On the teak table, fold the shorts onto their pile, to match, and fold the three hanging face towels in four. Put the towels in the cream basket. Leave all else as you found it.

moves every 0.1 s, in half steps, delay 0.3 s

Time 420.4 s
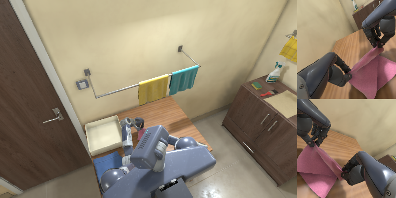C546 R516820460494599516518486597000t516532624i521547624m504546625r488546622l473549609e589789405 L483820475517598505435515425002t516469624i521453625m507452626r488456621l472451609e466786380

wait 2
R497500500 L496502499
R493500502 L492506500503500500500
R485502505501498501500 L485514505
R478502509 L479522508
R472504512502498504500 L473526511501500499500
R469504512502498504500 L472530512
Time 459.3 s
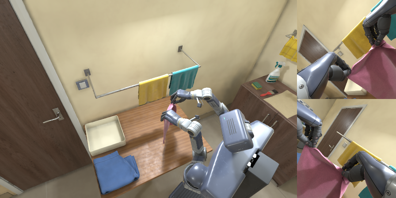C546 R542730467442581509421441519000t516538625i522552626m504553626r487547622l472549610e640763474 L525730431455581538553558439000t517455623i522448626m505448625r488453621l472451609e583776389

hold
hold
hold
hold
hold
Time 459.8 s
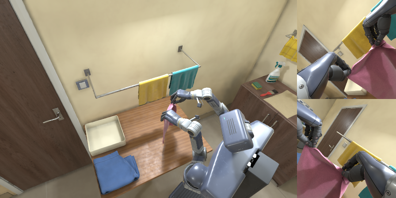C546 R542730467442581509421441519000t516538625i522552626m504553626r487547622l472549610e640763474 L525730431455581538553558439000t517455623i522448626m505448625r488453621l472451609e583776389

hold
hold
hold
hold
hold
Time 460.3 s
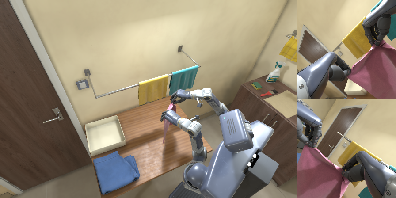C546 R542730467442581509421441519000t516538625i522552626m504553626r487547622l472549610e640763474 L525730431455581538553558439000t517455623i522448626m505448625r488453621l472451609e583776389

hold
hold
hold
hold
hold
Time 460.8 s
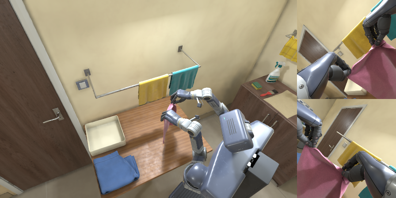C546 R542730467442581509421441519000t516538625i522552626m504553626r487547622l472549610e640763474 L525730431455581538553558439000t517455623i522448626m505448625r488453621l472451609e583776389

hold
hold
hold
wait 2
R508500494 L508502494
R518504492 L518504492
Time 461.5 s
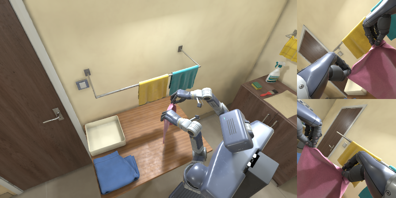C546 R542730467442581509421441519000t516538625i522552626m504553626r487547622l472549610e640763474 L525730431455581538553558439000t517455623i522448626m505448625r488453621l472451609e583776389

R532510492 L534510491
R545514490 L545516490
R551522490 L549524492
R548528493 L546530492
R530534495 L531534493
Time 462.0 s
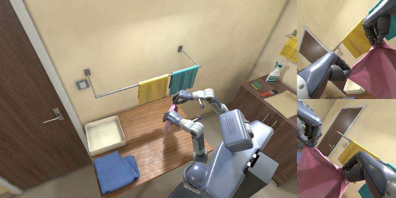C546 R547732466442581509421441519000t516538625i522552626m504553626r487547622l472549610e643765473 L530732430455581538553558439000t517455623i522448626m505448625r488453621l472451609e585778387

R511536497 L513536498
R487540505 L487540505
R469542512 L469542512
R455542518e485524486 L455544518
R448542520e483520489 L448544520
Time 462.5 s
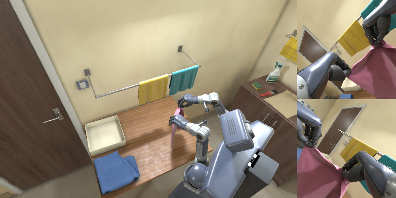C546 R555740465442581510421441519000t516538625i522552626m504553626r487547622l472549610e651776465 L538740429455581538553559439000t517455623i522448626m505448625r488453621l472451609e586787377

R448542520 L450542518
R452542518 L454542517
R457540517 L457542517
R458540515 L457540517
R458540518 L457540517e482516478
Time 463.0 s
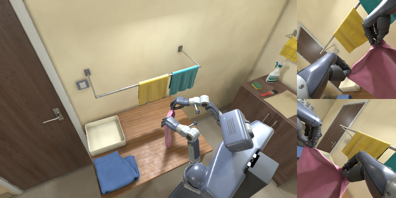C546 R542753471442581509421442519000t516538625i522552626m504553626r487547622l472549610e646782461 L526753435455581538553558438000t517455623i522448626m505448625r488453621l472451609e577796371

R457540517 L457542517e485514481
R457540517 L457540517
R457540517 L457540517
R457540517 L457540517
R458538518 L458542515
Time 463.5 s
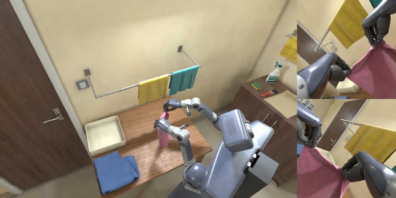C546 R530764477442581509421442519000t516538625i522552626m504553626r487547622l472549610e641787458 L514764440456581538553558438000t517455623i522448626m505448625r488453621l472451609e571801365

R459540517 L458542515
R458540515e482498502 L458540518
R458540515e479496505 L457540517
R458540518e477496503 L459542517
R458542518e475496504 L459542517
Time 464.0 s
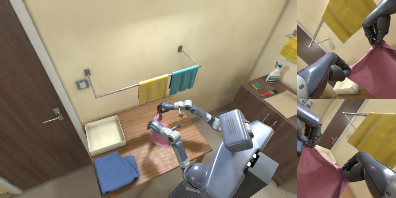C546 R518776482442581509421442519000t516538625i522552626m504553626r487547622l472549610e635788457 L502776446455581538553558438000t517455623i522448626m505448625r488453621l472451609e566803361

R459540517 L458540515
R459540517 L458542515
R459540517 L459542517
R459542517 L459542517
R461542515 L459542517
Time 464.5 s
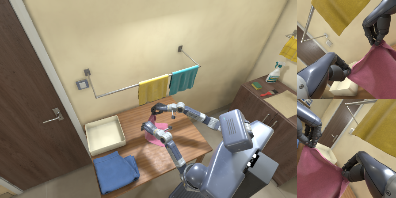C546 R507787487442581509421442519000t516538625i522552626m504553626r487547622l472549610e628787459 L490787451455581538553558438000t517455623i522448626m505448625r488453621l472451609e563804361

R461542515 L459542517
R462544517 L461542515
R462544517501500499500 L464544515499502499500
R462544517500500497500 L464546515
R462542514498500496500 L464544515500500497500
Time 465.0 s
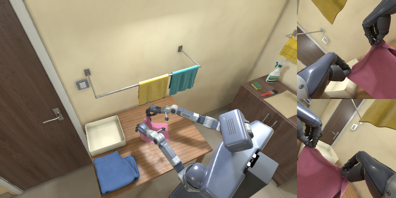C546 R495799493442581509421442519000t516538625i522552626m504553626r487547622l472549610e620784459 L479800457455581538553558438000t517455623i522448626m505448625r488453621l472451609e560803363

R465542514 L465542514498500496500
R472534512500502497500 L469534512498500496500
R479528508500502497500 L476528508
R485516505500500497500 L485518505499500499500
R493510502 L493510502
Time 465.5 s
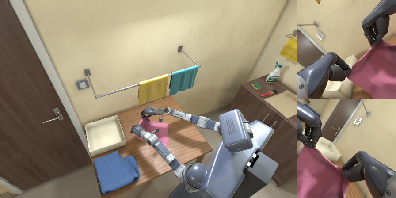C546 R485812498444583508420444520000t516538625i522552626m504553626r487547622l472549610e606781458 L469812461458583537555555437000t517455623i522448626m505448625r488453621l472451609e555801367

R499504499 L497504500
hold
R503496497
hold
hold
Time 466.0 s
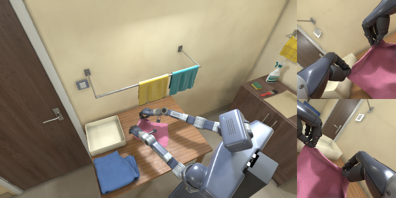C546 R482816499446584508419446520000t516538625i522552626m504553626r487547622l472549610e599779455 L466816463459584536555554437000t517455623i522448626m505448625r488453621l472451609e552800370

hold
R503496497 L504500498
R506496497
R506496497
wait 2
R500504497i496477489r501500500 L499504499t503469482i497523489
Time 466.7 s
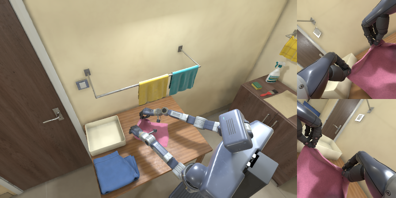C546 R482816499446584508419446520000t516538625i522552626m504553626r487547622l472549610e600779455 L466816463459584536555554437000t517455623i522448626m505448625r488453621l472451609e552800370

R500510497t502526488i498487494m501497497r500507501l499506501 L499510499t501481490i498514494m499503497r499493501l498494501
R497512497t500502497i499506499m500511499r499516501l497516501 L499512499t499505499i500494499m499489500r499486501l498485501
R499510499t499484500i499518500m500517500r499527502l500526500 L499512499t498524502i500485499m499483500r500477501l499478501
R500510497t499479501i499520499m500514500r501517499l501519499 L499512499t498529502i500482500m500485500r500483500l502479499
R501510499t499481501i499517499m500512500r501508498 L497512500t499520501i500484500m500487500r501491499l502488499
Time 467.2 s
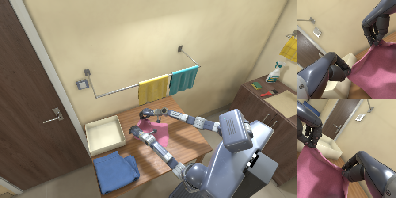C546 R482818499446584508419446520001t516538624i523553626m504555625r488551622l471553610e599780455 L466818463459584536555554437000t517454623i521446627m504447625r487449622l471448610e552800370

R499510499t499492500i499507499m500506500r500504498l501504499 L497512500r501494499l502494499
R499510499t500499500 L499510499t500501500m500496501
Ri500499500l501501500 L500506497
hold
L501498499
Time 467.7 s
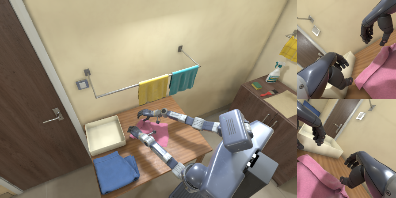C546 R481821499446584508419446520041t515518624i521575625m504574625r487573621l472576609e596779453 L465822463459584536555554437039t515481624i521427625m504426625r488428621l473424609e551800370

hold
hold
R503494497499500499500 L501496499501500499500
R506488497497500497500 L503490497503500494500
R508478497494498497500 L501482493504500490500
R513472498491498495500 L503476491505502486500
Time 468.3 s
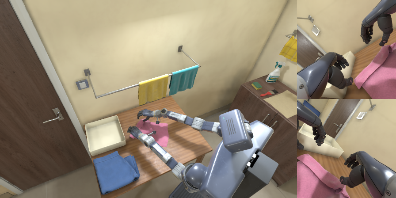C546 R481822499446584508419446520040t515519625i521574625m504574625r487575621l473576609e595779452 L465822463459584536555554437040t515481624i521426625m504425626r488426621l473423609e551800370

R518466498488496492500 L508472491505504483500
R524466498487496490500e519476532 L512468490505504480500
R527474498490496490500e522480529 L517472488505502480500
R531486496493496490500 L519478488502500483500
R538492498494498489500 L525488485498498487500
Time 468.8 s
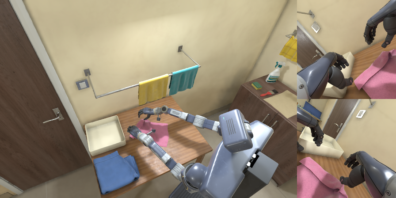C546 R484816499450587500415452522040t515519625i521574625m504574625r487575621l473576609e598777456 L466817462470587540561550438040t515481624i521426625m504425626r488426621l473423609e549800369

R542494499497498489500 L532494484495496490500
R548498499498496487500 L542500482494496492500
R551498499498494487500 L550498482493496493500e527504492
R554496501498494487500 L556498479493496493500
R555498500500494489500 L562498478493496493500
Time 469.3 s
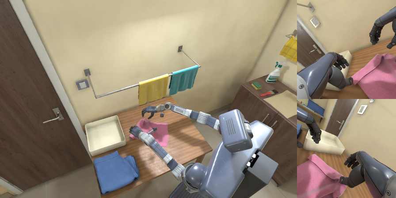C546 R494813499459591494410462523040t515519625i521574625m504574625r487575621l473576609e607774463 L473813458482590539568541439040t515481624i521426625m504426626r488426621l473423609e551801368

R555498500498494490500 L567500478491496495500
R554498499498494490500 L570498478491496495500
R551498496498496490500 L570498478491496492500
R549500494500496489500e533494509 L567498478491496492500
R548504493500496489500 L565500481493496493500
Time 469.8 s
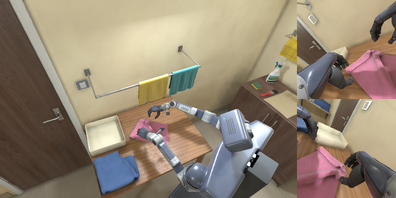C546 R509813500470595491406472518040t515519625i521574625m504574625r487575621l473576609e617775466 L490813453485593532572533439040t515481624i521426625m504426626r488426621l473423609e558804362

R545506493500496492500 L560502483493496493500
R545510490500494492500 L559504484493496493500
R545514490500494492500 L556510484491496492500
R545516490500496492500 L553516484493496490500
R544520489500496492500 L555520486494496492500
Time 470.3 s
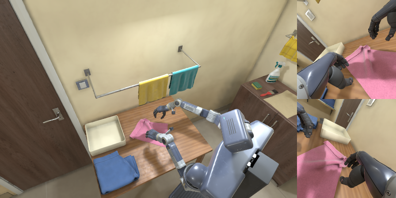C546 R522815498479597490403480515040t515519625i521574625m504574625r487575621l473576609e627775468 L508814448490596525577524440040t515481624i521426625m504426626r488426621l473423609e563806355

R542522488500496492500 L555526486493496493500
R541522486500496492500e525504496 L551528487493496493500
R536520488498496493500 L542526488493496493500
R528516491500496494500 L534520491496498493500
R518510492 L522514494498498496500
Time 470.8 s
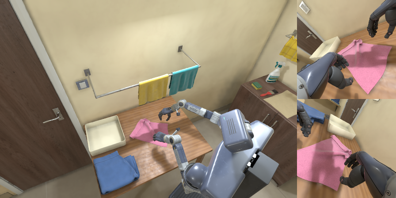C546 R534820496486598489401488511040t515519625i521574625m504574625r487575621l473576609e635778466 L523819444496598519580514442040t515481624i521426625m504426626r488426621l473423609e565807351

R511504494 L514508494499498499500
R504502496 L507502496499500499500
hold
hold
hold
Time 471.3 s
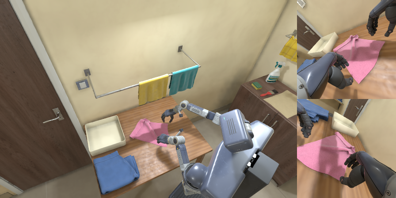C546 R540824494490599489401491509040t515519625i521574625m504574625r487575621l473576609e640780464 L530824442499599516582509444040t515481624i521426625m504426626r488426621l473423609e565808348

hold
hold
hold
R498498496 L500500497
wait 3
R497502500500496497500 L501504501499496499500
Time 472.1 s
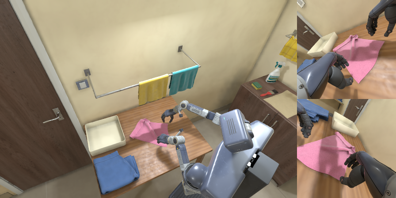C546 R540824494490599488401491509040t515519625i521574625m504574625r487575621l473576609e639780464 L530824442500599515582509444040t515481624i521426625m504426626r488426621l473423609e565808348

R494508503500490494500 L504512507497494497500
R490516505500484494500 L505524513496492496500
R485526505500482494500 L503532514497490494500
R483534503501484496500 L502534513498492496500
R483536503503486497500 L499534510499496499500
R487530499501490499500 L496528504499498499500
